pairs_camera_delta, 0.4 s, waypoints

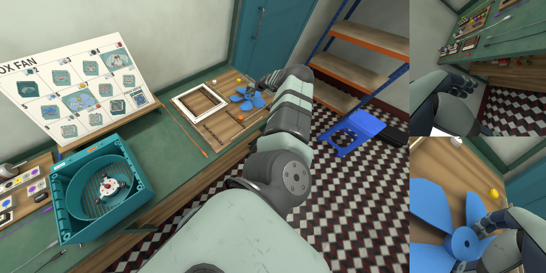R 278 -254 880, -1 53 85, -19 -83 52, 43, tips 12 8 105, 20 65 105, 6 61 106, -8 34 55. L -494 592 177, 0 54 84, 100 -5 3, 81, tips 13 10 103, 18 -89 104, 3 -89 105, -11 -90 102. Base. Head -43 57. Camera 639, 0 -54 -84

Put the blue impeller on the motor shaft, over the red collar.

R: position x=+1 y=-1 z=-1 rotation rx=-0.1 ry=+0.1 rz=-0.1 grip=-19 thumb thumb_x=+3 thumb_y=+38 thumb_z=-10 index index_x=-1 index_y=-19 index_z=-4 middle middle_x=-1 middle_y=-17 middle_z=-7 ring ring_x=+0 ring_y=+0 ring_z=-3 | L: position x=+0 y=+0 z=+0 rotation rx=+0.0 ry=+0.1 rz=+0.0 | base forward=+0 left=+0 turn_left=+0.0
